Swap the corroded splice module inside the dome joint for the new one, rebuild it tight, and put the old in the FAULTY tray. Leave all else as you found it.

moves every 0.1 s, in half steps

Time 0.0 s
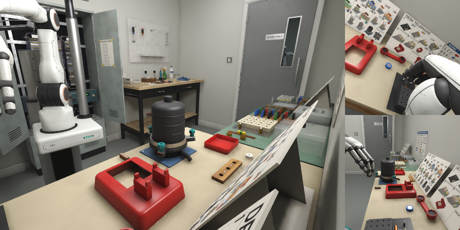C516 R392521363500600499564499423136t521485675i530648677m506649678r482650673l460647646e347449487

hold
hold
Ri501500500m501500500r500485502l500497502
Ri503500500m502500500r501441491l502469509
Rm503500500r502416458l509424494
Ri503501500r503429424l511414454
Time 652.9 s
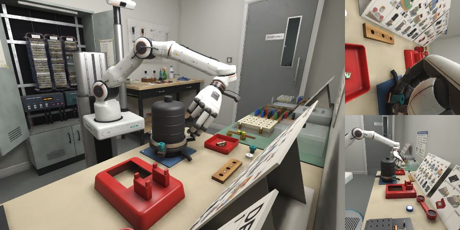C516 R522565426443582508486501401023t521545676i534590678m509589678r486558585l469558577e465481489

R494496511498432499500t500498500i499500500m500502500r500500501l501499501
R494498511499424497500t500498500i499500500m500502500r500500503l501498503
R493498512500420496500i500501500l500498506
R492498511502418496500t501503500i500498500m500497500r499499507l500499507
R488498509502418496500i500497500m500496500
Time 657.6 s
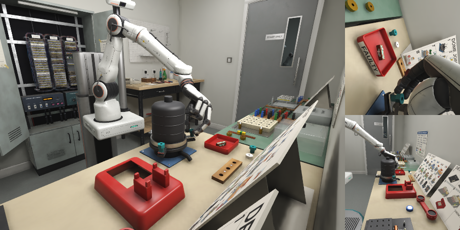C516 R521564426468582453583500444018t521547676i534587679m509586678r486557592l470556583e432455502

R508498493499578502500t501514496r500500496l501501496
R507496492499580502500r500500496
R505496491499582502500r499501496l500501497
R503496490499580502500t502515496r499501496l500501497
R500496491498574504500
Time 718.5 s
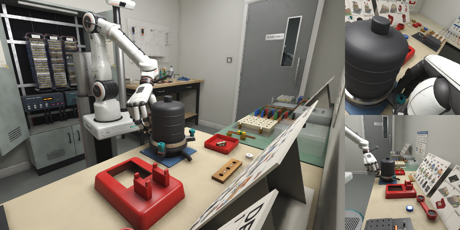C516 R477565435524597491465500406022t521545676i534587678m509588678r486557594l470556585e395448516

R496496500498470499500t500504500i500495500m500496500
Rt500499500i500499500m500496500
R500498500500502500500t500503499i499498499m500499499r500500499l500500499
R501500503500526500500t501509497i499495498m500497498r500501496l500500496
R503500504500560500500t501513497i499493498m500496498r500500496l501500496
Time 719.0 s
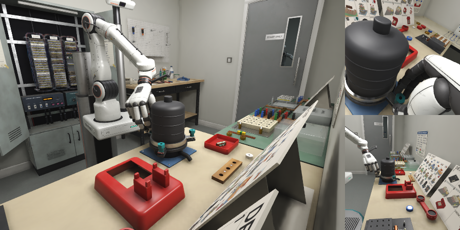C516 R476564435524597489459500409019t521546676i534586678m509587677r486557591l470556582e392449518

R505500503500584500500t501510497i499494498r500500496l501501496
R505498503500600500500t502511497m500495498r500500496l501501496
R505498503499608502500t503512497i499494498r500500496
R508500502501610503500t503513497m500494498r500501496l501501497
R507500499502602501500t502509498i499496499m500496499l500500498
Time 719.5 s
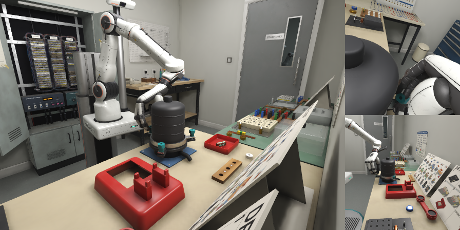C516 R477565435505596474402500481017t520548676i534585678m509587678r486558585l470557577e422451503

R504498500502562501500t501502499i499499499m500499499r500500501l500500501
R500498500t500498500i499500500m500501500r500499503
R498498499501502498500t500497500i500501500
R496498500501490498500t500497500i500501500m500501500r500500501
R494500499501450498500t500497500i500502500m500502500
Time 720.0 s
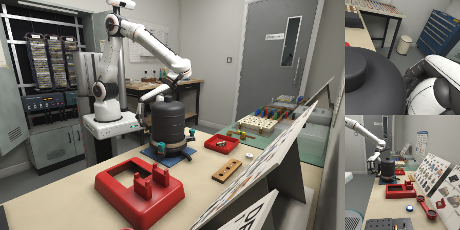C516 R477565435502597475400500491022t520544676i534587678m509589678r486557588l470557579e429454499

R491498500501408498500i500503500m500504500
R488496501499390497500
R489496499498390499500t502502501i500496500m500496500r499500506l500499506
R492498498500400500500t502504501i500494500m500495500
R492498498500408500500i500494500m500495500
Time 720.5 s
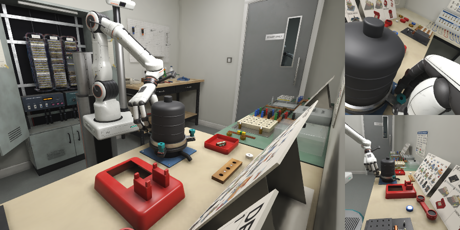C516 R477565435522597488452500412020t521545677i534586679m509588678r486557593l469556584e400448513

R494498499499432497500t500502500i500494500m500495500
R496498500499472497500t500505498i499497499m500498499l501500500
R499498502498494499500t500510497i498494497m500497498r500501496l501500497
Rt501515495i498492496m500495497r500500496l501501496
Rt501514496i498491497r500500496
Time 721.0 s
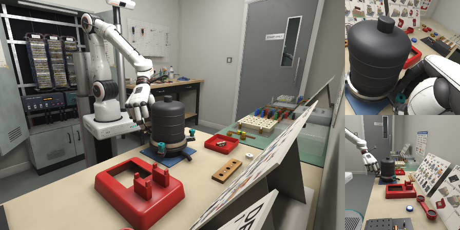C516 R476565435525597493472500404017t521548676i534586678m509586677r486557590l470556581e391449519

R498496499500500500500i498490497m500493497r500500496l501501496
Rt501508498i498492498m500496498r500501496
Rr500501496l501501497
R499496502500522500500t502515496i498489497m499493498r500501496l500501497
R501498503500558500500t502520494i498487496m499491497r500501496l500501497
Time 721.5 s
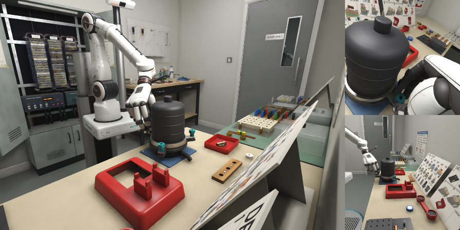C516 R476565435524597490460500408016t521547676i534585679m509586677r486558584l470558576e392449518

R503498504500580500500t503524492i497485495m499489496r500501496l500501497
R504498505499594502500t503527490i497484494m500489495r500501497l500501497
R505498503499606502500t504530488i497483493m500488494r500501497
R506498501502612501500r499502498
R506498501502606501500t503523493i497488496m500491496
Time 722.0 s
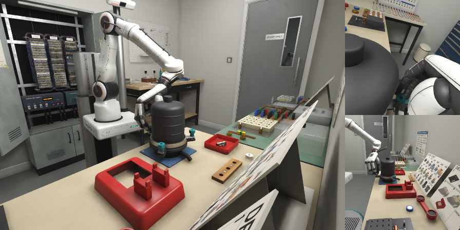C516 R477565435506596474402500479014t521549676i535584678m509585677r486560580l469559573e421451503

R504496500502566501500t501507498i498496499m500496499r500500501
Rt500499500i499501500m499500500r501499501l500500501
R497496501t500498500i500501500m499500500
Rt500498500i500501499m500501499
Rt500498500i500501499m500502499
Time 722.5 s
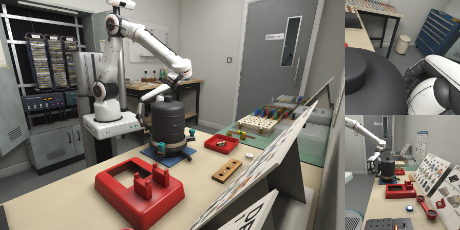C516 R477565435501597474400500497020t520546676i535587678m508588677r487559581l469559574e429454498

Rt501494500i499505499m501505499r500499502l501499501
Rt501495500i499506499m501505500r499500505l500500504
Ri499505500m501503501r499499505l501497507
Ri500501500l500499505
Rr500497505
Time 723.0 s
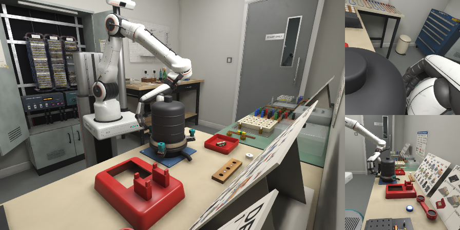C516 R477565435501597474400500497030t521541676i534593678m509592678r486558587l469557580e429454498

Rr500498505l500500502
R497498501500494500500l501500502
R494498499500454500500r500500503l501500502
R489500499501412498500r500501502l501500502
R488498501501392498500r500501502
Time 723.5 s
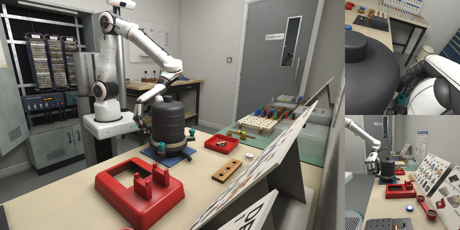C516 R477565435512597478411500454030t521541676i534592678m509592678r486556593l469557583e420451504

R489496499499392497500t500501500i500498500m500497500l501498502
R492496498499400497500t500503500i500496500m500495500
R492498498500408500500m500495500
R496498500498430499500t500503501i500496500m500495500
R497496501498466499500t500503501i500496501m500501500
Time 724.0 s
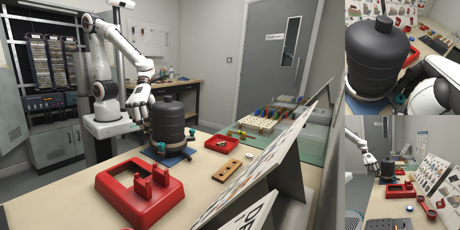C516 R476565435525597493471500404022t521544677i534588678m509587678r486557593l470555584e392449518

Rt500503501i500496501m500501500
Rt500505500i499500500
Rt500506499
Rt501510497i499492498m500495498r500501499l500500499
Rt502519493i498486496m499489495r500500496l500500497
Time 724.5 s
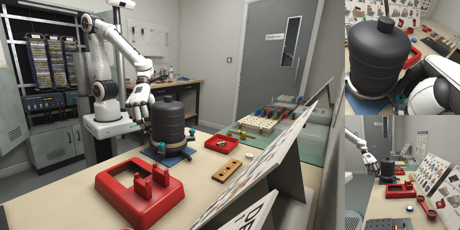C516 R476564435524597493472500404018t521548677i534586679m509588678r486557593l470555584e390449519

R498500499500520500500t503528490i498482495m499485494l501501496
R502500501500554500500r500500496l501501496
R503498504500578500500t504531488i497484494m499486494r500500496l501501496
R504498502500594500500t506531488r500500496
R504498502500600500500t506525491i497488495m500489495l500500498
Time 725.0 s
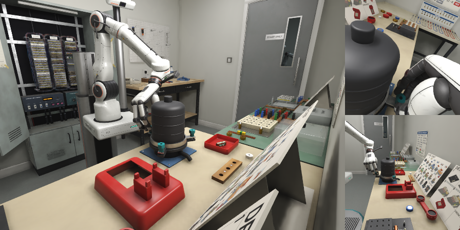C516 R477565435517596479421500439014t518549676i534583678m508586677r486557586l470557578e406448510

R504498502501570503500t502510498i499495499m500496499r500500501l500500501
R499498502502526501500t501499500i500501500m501500500r500500502l500500502
R496498500t501498500i500501500m500501500
Rt502498500i500502500r500500501
R498498499500500500500t501498500i500502500m500502500
